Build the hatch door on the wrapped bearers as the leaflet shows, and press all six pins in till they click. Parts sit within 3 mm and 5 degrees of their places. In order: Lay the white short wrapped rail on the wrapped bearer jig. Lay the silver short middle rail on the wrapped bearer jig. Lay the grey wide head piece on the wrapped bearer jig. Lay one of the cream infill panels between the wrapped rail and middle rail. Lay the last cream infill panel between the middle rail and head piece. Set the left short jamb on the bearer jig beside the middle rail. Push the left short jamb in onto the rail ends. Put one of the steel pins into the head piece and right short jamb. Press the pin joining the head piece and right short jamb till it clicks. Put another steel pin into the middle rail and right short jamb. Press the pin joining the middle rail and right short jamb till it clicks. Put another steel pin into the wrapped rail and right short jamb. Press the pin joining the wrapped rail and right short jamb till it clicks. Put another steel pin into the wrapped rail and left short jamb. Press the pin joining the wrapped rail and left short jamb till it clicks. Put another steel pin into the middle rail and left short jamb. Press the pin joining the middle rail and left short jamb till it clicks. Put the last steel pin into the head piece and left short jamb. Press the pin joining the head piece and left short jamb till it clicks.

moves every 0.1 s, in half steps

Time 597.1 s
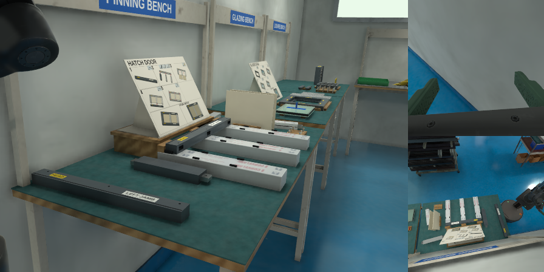C516 R380524364414539468465500594110e429426327

hold
B500498501
B499493503
B498485505
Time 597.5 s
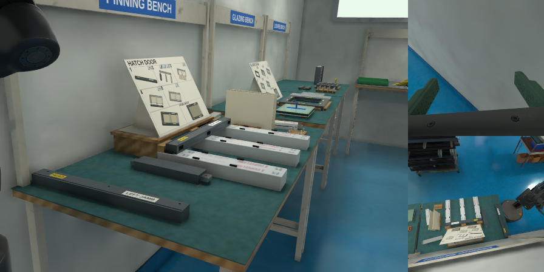C516 R381524364414539468465500594110e430426326

B498477508
B497470511
B497463514
B496457516
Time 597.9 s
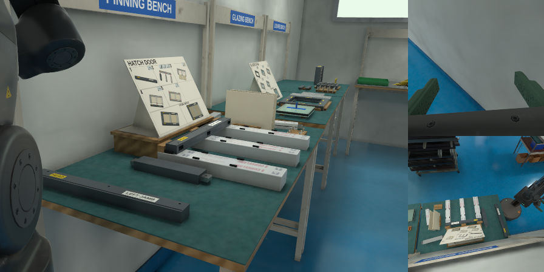C516 R393524361415539464461500592110e442426326

B496451519
B495446521
B495441522
B494437523
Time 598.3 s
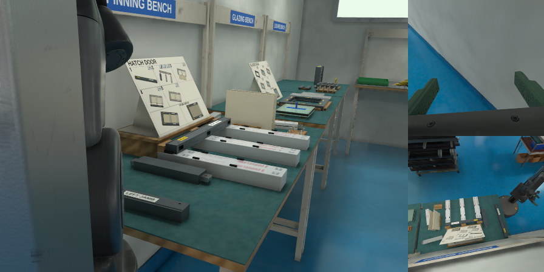C516 R414524358417539459456500590110e464426326

B494434525
B494431526
B494429527
B494428527
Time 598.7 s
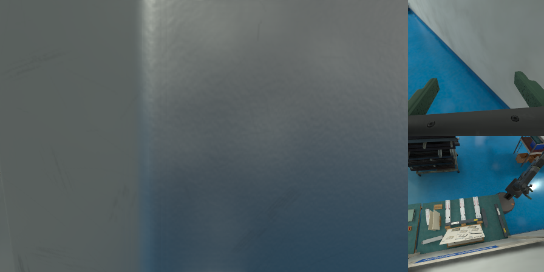C516 R436524356420539454450500586110e492426327

B495428527
B495429527
B494431527
B494433526
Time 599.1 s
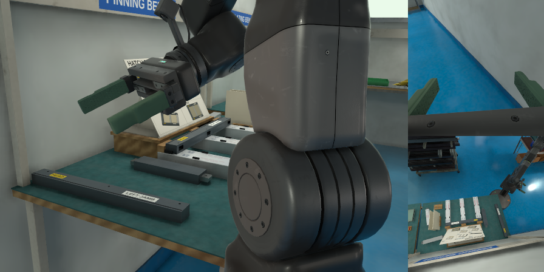C516 R463524356424539447443500582110e521426331

B494435524
B495438523
B495443522
B496449520
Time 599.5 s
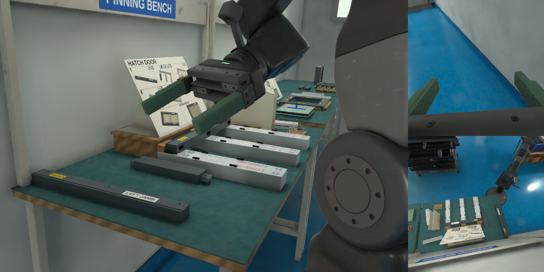C516 R489524357429539441436500577110e546426337

B496454517
B496460515
B496467512
B497474510
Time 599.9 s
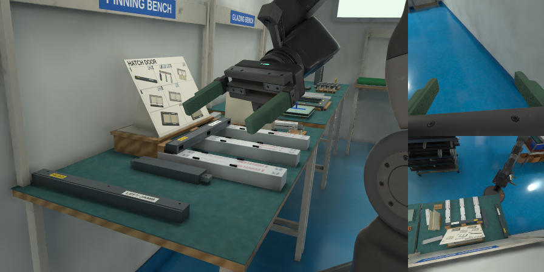C516 R502524359431539439433500575110e562426341

B498481507
B499489504
B500495502
B502497502
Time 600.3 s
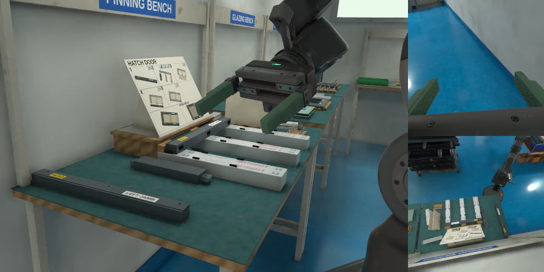C516 R507524359432539438432500574110e567426343

B504494504
B506488506
B508483508
B511478511
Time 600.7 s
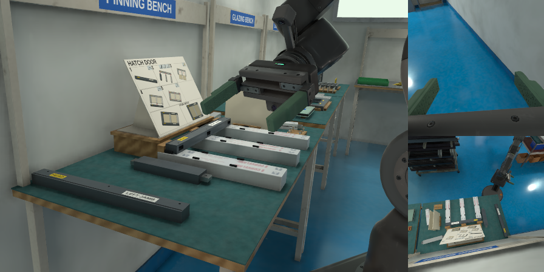C516 R510524363433539436431500572110e570426347

B514474513
B516469515
B518465518
B521462520
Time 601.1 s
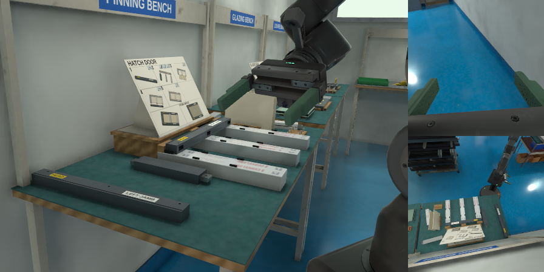C516 R517524372437539433427500569110e578426358

B523458522
B525454523
B526451525
B528448527
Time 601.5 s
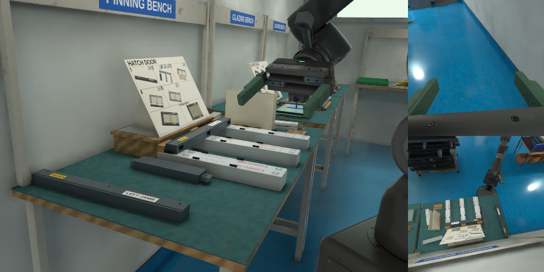C516 R527524386442539429423500563110e588426376

B530445529
B532443530
B533441530
B533438531
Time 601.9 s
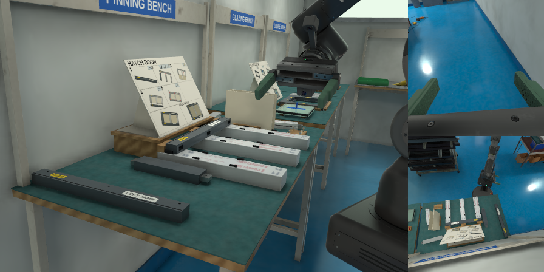C516 R539524405448539424417500556110e600426400

B534437533
B535436534
B536435533
B536434533
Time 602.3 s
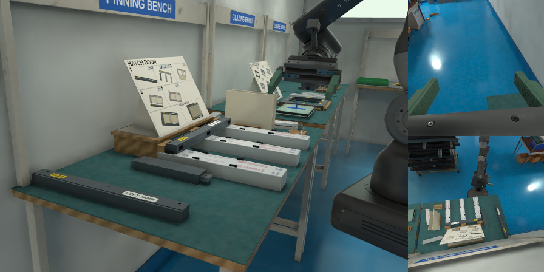C516 R549524427456539419412500547110e611426428

B537434534
B536435534
B536435534
B535436533
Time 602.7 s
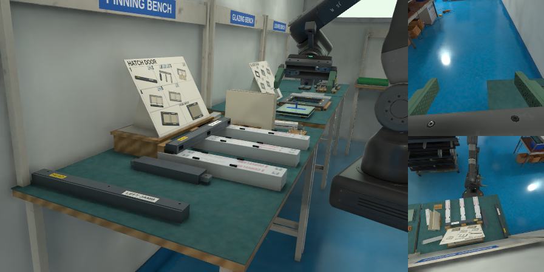C516 R558524450465539415408500538110e618426457

B535437532
B534439532
B533441531
B531443530
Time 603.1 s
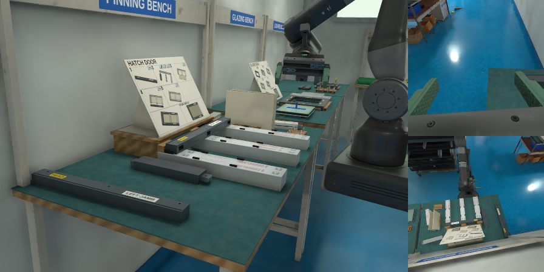C516 R563524472473539412404500529110e623426485

B530445528
B528447527
B526451525
B525454524
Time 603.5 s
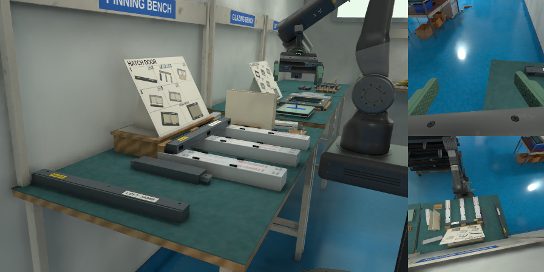C516 R567524491480539410402500522110e625426510

B523458522
B521461520
B518466517
B516470515
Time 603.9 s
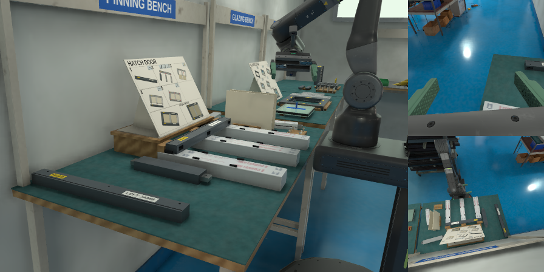C516 R568524505485539409401500516110e625426528

B513474513
B511478511
B509483509
B507488506
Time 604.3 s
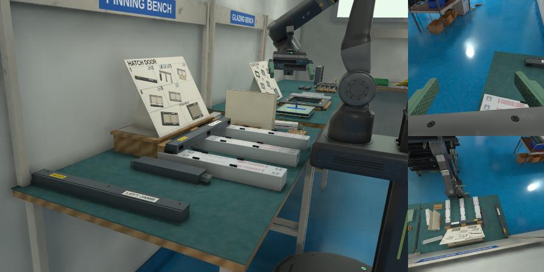C516 R568524512488539409401500513110e625426538

B504493504
hold
hold
hold
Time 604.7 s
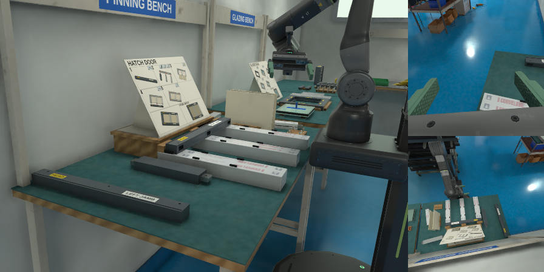C516 R568524513489539409401500512110e624426540

hold
R501502504500502500469
R502512525503510496500
R502524549505522493500
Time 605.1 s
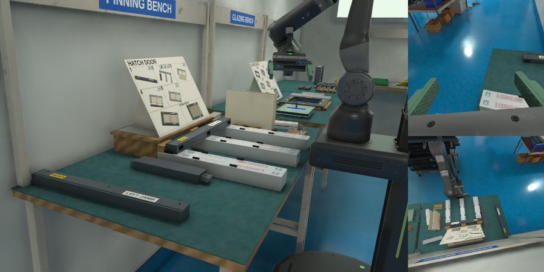C516 R568525515486540409401500515110e624426540

R504532565508530491500
R506536574509532491500
R505538580512534490500
R505540582512536490500
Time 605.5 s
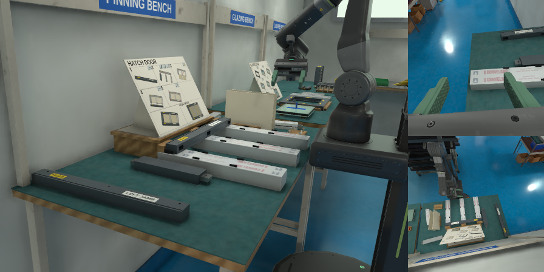C516 R569534533466548419409506542079e623426543

R505540584510536489500
R509540584510534489500
R513540581510534489500
R516542578510536489500
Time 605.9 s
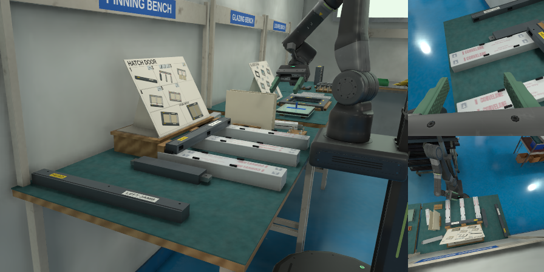C516 R572542551450555433424509564079e621427549

R520542578510536489500
R524542579511536492500
R527542583511536492500
R528544588509536491500
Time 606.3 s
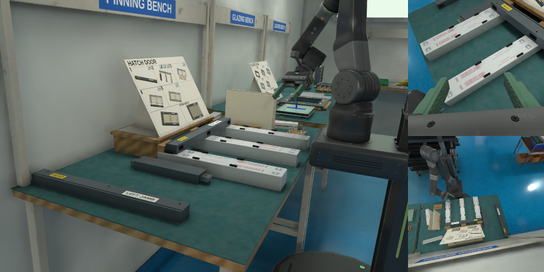C516 R576550566440562450441508580079e620428558

R529544594509536491500
R531546598509534493500
R532544600507532493500
R530544602505530493500
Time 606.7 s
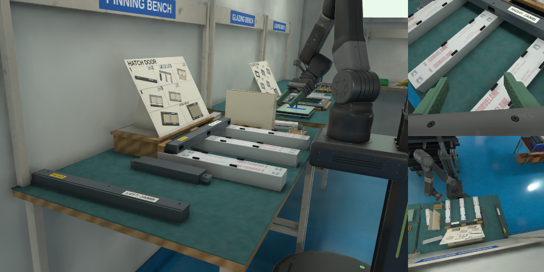C516 R583560587433567469463506593079e621432573

R528542602505530493500
R528542602505528495500
R528540602505526497500
R526540601503526496500
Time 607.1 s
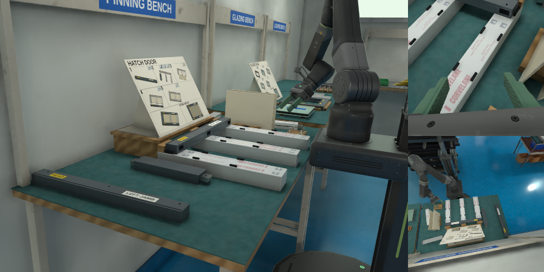C516 R589569609430570485483504598079e625439588

R524540601503524496500
R522540603503524496500
R520538602503524496500
R518536602505524497500
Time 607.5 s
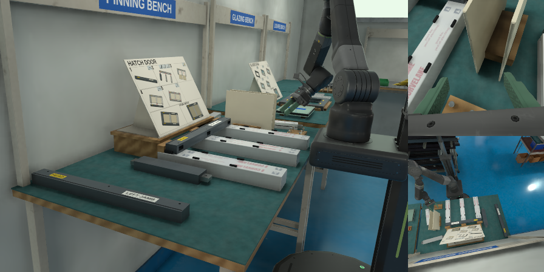C516 R595579634431572500503503600079e628447601

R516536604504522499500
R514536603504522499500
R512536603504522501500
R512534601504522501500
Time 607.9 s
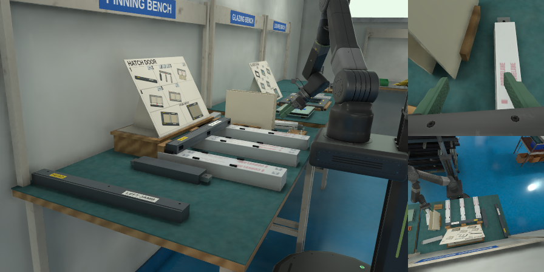C516 R597586654432572511517502599079e630456613

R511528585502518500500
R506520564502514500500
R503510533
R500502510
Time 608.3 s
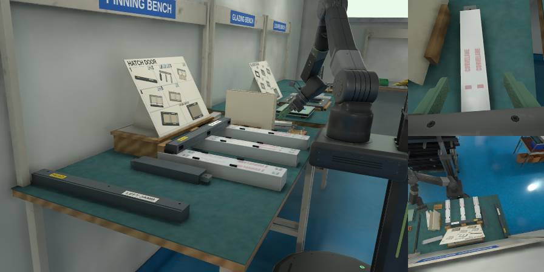C516 R599591668433572518527501596079e631463619

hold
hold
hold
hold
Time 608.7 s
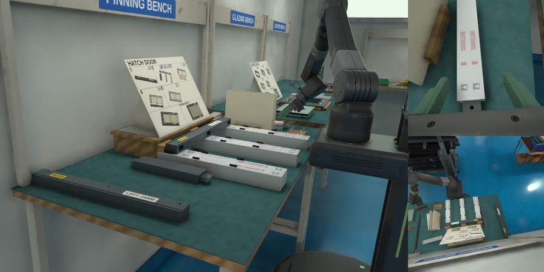C516 R599591669433572518527501596079e631463619

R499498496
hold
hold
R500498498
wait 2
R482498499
